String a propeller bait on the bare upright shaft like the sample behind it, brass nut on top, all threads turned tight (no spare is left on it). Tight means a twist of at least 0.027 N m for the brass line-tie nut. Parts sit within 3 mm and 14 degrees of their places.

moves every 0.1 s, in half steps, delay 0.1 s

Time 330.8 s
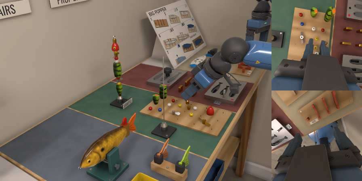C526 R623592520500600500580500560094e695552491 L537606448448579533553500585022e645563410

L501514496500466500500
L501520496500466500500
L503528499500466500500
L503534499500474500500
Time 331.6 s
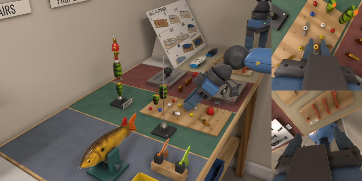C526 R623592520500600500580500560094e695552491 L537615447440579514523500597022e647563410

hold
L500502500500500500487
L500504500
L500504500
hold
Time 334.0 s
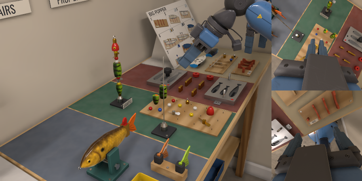C526 R623592520500600500580500560094e695552491 L530568438440579514523500597012e631561413

L454428447
L448446436
L445466433
L452488442
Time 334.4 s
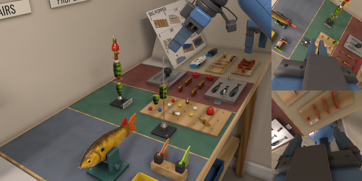C526 R623592520500600500580500560094e695552491 L520554426440579514522500598012e616557411

L464504456
L482506476
hold
hold
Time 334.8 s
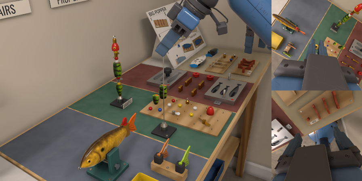C526 R622592520500600500580500560094e695552491 L513554418440579514522500598012e612555409

hold
hold
hold
L500506500
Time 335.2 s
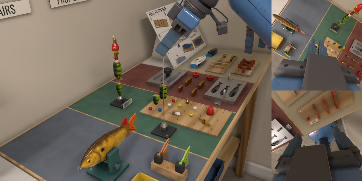C526 R623592520500600500580500560094e695552491 L513554418440579514522500598012e613555409

L499512502
L499508502
L500502500
hold
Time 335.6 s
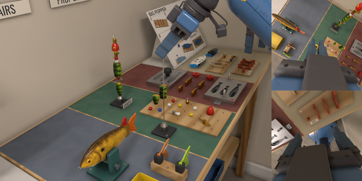C526 R623592520500600500580500560094e695552491 L513556418440579514522500598012e613556409

hold
L500530500
L500562500
L500582500
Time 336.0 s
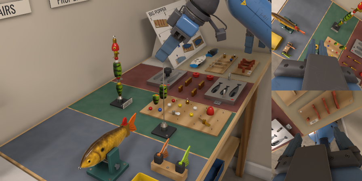C526 R623592520500600500580500560094e695552491 L513562418440579514522500598012e617557409

L500588500
L502592501
L502592501
L503592499
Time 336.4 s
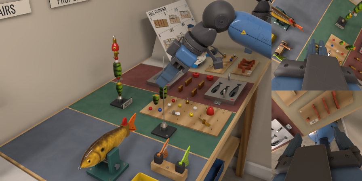C526 R623592520500600500580500560094e695552491 L513583418440579514522500598012e625560409

L501592498
L500590500
L500582500
L503566499
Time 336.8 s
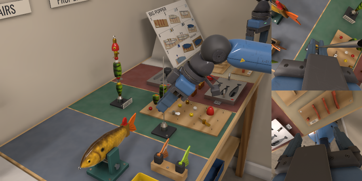C526 R623592520500600500580500560094e695552491 L513602418440579514522500598012e628560409

L503546499500500500510
L500522500
L500506500
hold
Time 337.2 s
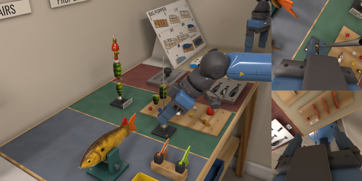C526 R623592520500600500580500560094e695552491 L513609418440579514522500598013e628560409

hold
hold
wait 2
L534480496500500500514
L565462498
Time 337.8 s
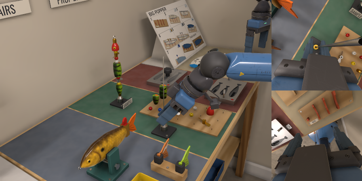C526 R622592520500600500580500560094e695552491 L515607418440579514522500598022e631561409

L574454514
L566456535500502500500
L538466562500504500500
L506478584500506500500
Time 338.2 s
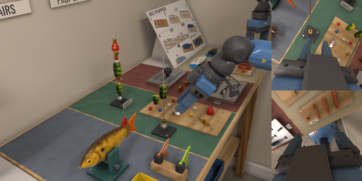C526 R623592520500600500580500560094e695552491 L529598425440579514523500597036e643563410

L475492596500506500500
L455506598500506500500
L444516594
L442526587500504500500
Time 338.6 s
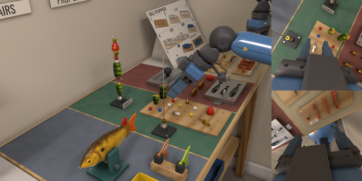C526 R622592520500600500580500560094e694552491 L520599446440579516527500596036e632561414

L443544574500504500500
L450558562500504500500
L467558539
L484548518
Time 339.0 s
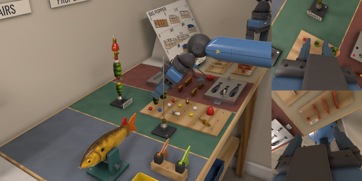C526 R623592520500600500580500560094e695552490 L510610460441579517529501596036e619557421

L495528502
hold
hold
hold
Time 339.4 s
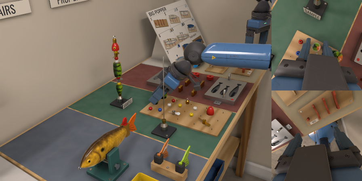C526 R623592520500600500580500560094e695552491 L509614460441579518529501596036e618557421

L501502498500500500481
L501504498
L501504498
hold
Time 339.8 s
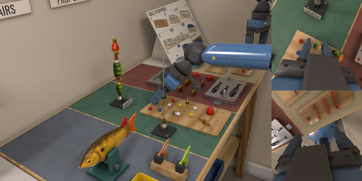C526 R623592520500600500580500560094e695552491 L509614460441579518529501596022e618557421

hold
hold
hold
L500480500
L501456498
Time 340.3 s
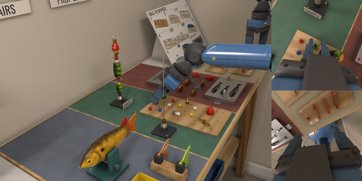C526 R623592520500600500580500560094e695552491 L510614460441579518529501596022e618557421

L502428494
L503408488
L502396479
L503394471
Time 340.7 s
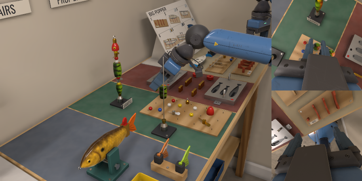C526 R623592520500600500580500560094e694552491 L510597458441579518529500596022e619557420

L503396465
L504398458501498498500
L503400449
L504404441500498500500
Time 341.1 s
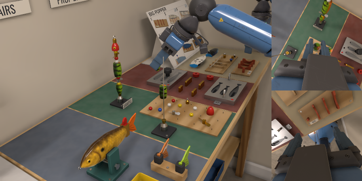C526 R623592520500600500580500560094e695552491 L511574450441579518528500596022e617557419

L505410433
L506420425500498500500
L506436414
L507456406
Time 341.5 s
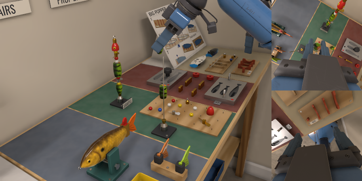C526 R623592520500600500580500560094e695552491 L512554432441579517527500596022e611555414

L507480417
L505498438
L502504467
hold
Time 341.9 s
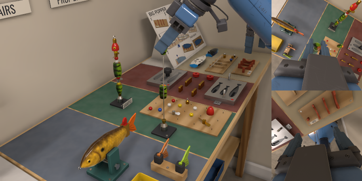C526 R623592520500600500580500560094e695552491 L513552418441579517527499596022e611555409

L500500500498498499500
hold
L500500500
hold
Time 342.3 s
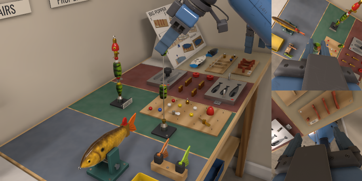C526 R623592520500600500580500560094e695552491 L513552418441579516527500596022e611555409

L501506498
L500512500
L502510501
hold
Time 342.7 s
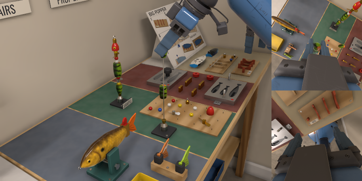C526 R623592520500600500580500560094e695552491 L513554418441579516527500596022e612555409

hold
L500498500
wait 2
L500536500
L500574500
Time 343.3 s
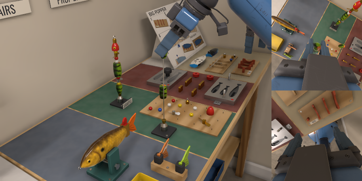C526 R623592520500600500580500560094e695552491 L513557418441579516527500596022e614556409

L500594500
L501600498
L501606498
L502606501
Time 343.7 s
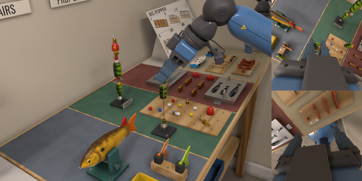C526 R623592520500600500580500560094e695552491 L513579418441579516527500596022e623559409

L502604501
L500598500
L501580498
L501556498499500502514
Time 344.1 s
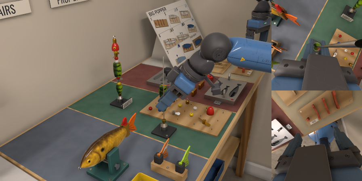C526 R623592520500600500580500560094e695552491 L513600418441579516527500596022e627560409

L502528501
L502508501
hold
hold
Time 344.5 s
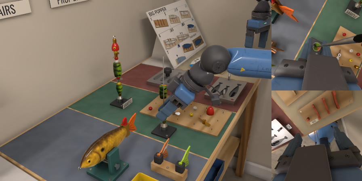C526 R623592520500600500580500560094e695552491 L513604418440579516527501596036e628560409

hold
hold
hold
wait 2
L536498491
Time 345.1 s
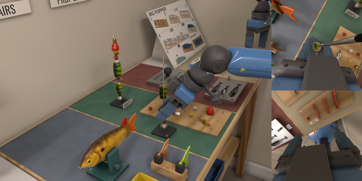C526 R623592520500600500580500560094e695552491 L513604418440579516527501596036e628560409

L574498482500500500486
L593494483
L588488494502500501500
L563480521
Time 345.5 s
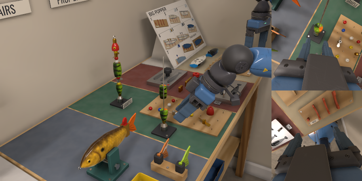C526 R622592520500600500580500560094e694552491 L528603415440579516527500596036e641563409

L533476547500502500500
L514490572
L508510583501502498500
L511540571
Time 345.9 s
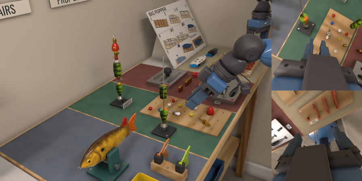C526 R623592520500600500580500560094e695552491 L536601429441579517528500596022e650563409

L512564552500502500500
L509566527
L505552510
L501528503
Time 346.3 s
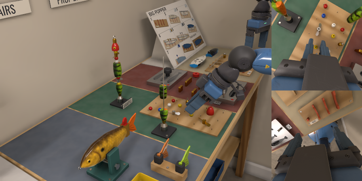C526 R623592520500600500580500560094e694552491 L538614436441579517528500596022e650563409

L500510500
hold
hold
L502500501500500500487
L502502501
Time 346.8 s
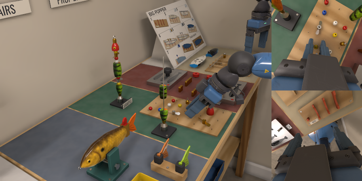C526 R623592520500600500580500560094e695552491 L538615436441579517528500596022e650563409

hold
hold
hold
hold
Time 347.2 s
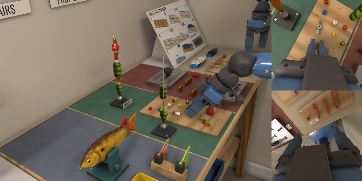C526 R623592520500600500580500560094e695552491 L538616436441579517528500596013e650563409

L501500498500500500496
hold
L500500500500500500504
hold
L498494499
L496462499
L495426496500498500500
L490404492500496500500
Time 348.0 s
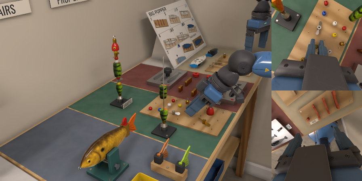C526 R623592520500600500580500560094e695552491 L537612436441579517528500596013e650563409

L485394488500494500500
L482392484500494500500
L477394482500494500500
L471396480500492500500
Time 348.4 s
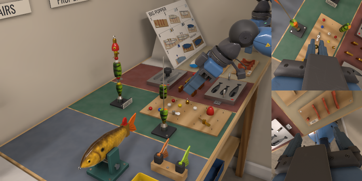C526 R623592520500600500580500560094e695552491 L535590434440579515525500597013e646563410

L468396477500490500500
L463398473500490500500
L459404469500490500500
L451418461500490500500
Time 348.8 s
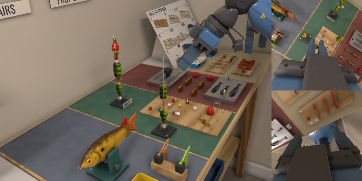C526 R623592520500600500580500560094e695552491 L527564428439579511518500598013e627560412

L442434456500492500500
L445464459500494500500
L456492465500496500500
L476502480
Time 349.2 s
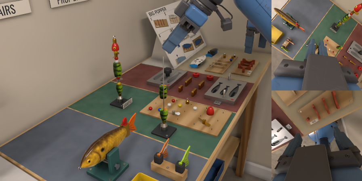C526 R622592520500600500580500560094e695552491 L515553419439579508512500599013e613556411

hold
hold
hold
L499500502
